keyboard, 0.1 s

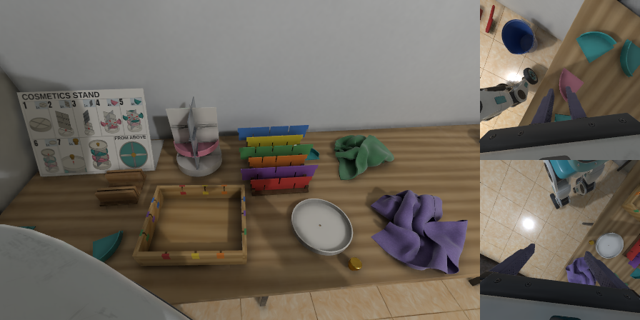R 368 239 -3, 0 100 0, -45 0 89, 128. L -482 519 152, 0 100 0, -67 0 74, 31. Base. Camera 582, 0 69 72, 100 0 0

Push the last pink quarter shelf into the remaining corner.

L> f9
